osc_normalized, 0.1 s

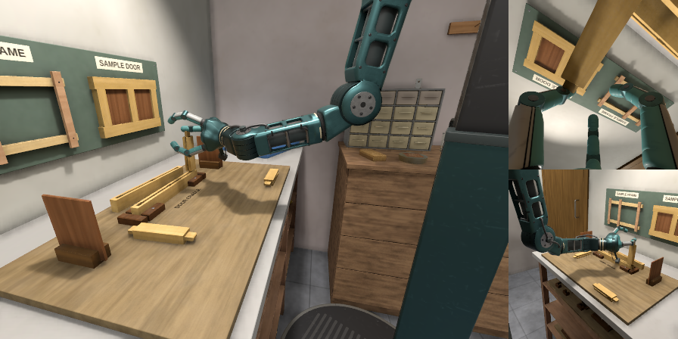R 539 221 1005, 90 43 3, -43 90 -3, 60, tips 0 -39 153, 32 19 152, -33 19 152. Base. Camera -72 597 1118, 61 -72 -32, -76 -65 -1

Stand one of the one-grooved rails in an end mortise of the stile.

[0.000, 0.002, -0.008, 0.008, 0.007, 0.009, 0.19, 0.000, 0.000, 0.000, 0.000, 0.000, 0.000, 0.000, 0.000, 0.000, 0.000, 0.000, 0.000]
